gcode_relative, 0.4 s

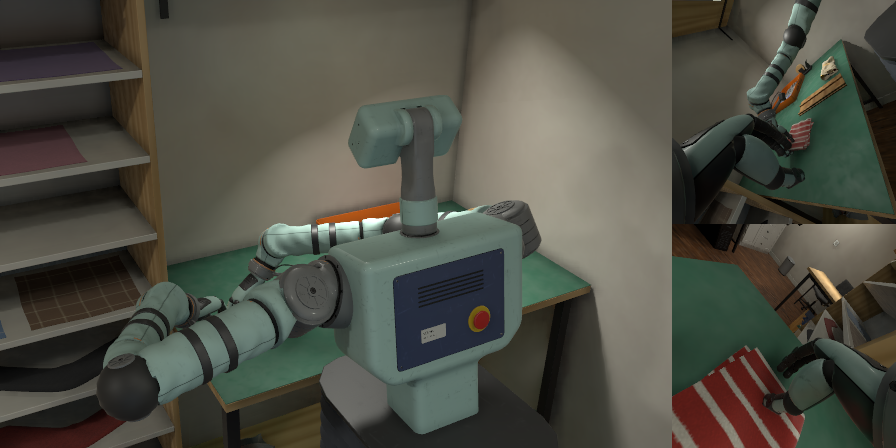R 498 156 23, 0 -1 -100, -9 100 -1, 34, tips 13 17 105, 18 63 105, 4 63 105. L 325 287 141, 18 -25 -95, -56 77 -31, 30, tips 13 -18 105, 18 -60 106, 4 -60 105. Base. Camera -894 715 1013, 78 -44 -44, -49 -87 2

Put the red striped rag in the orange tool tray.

T1 G91 G1 X0.6 Y0.2 Z-8.2 A0.5 B0.2 C0.0 S33.4
